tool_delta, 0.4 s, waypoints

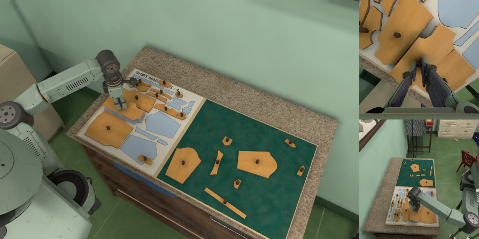R -267 974 724, 0 100 0, 20 0 -98, 11. Base. Camera 1042, -1 84 55, 100 2 0

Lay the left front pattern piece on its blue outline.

R499500525500500500489 B500500500
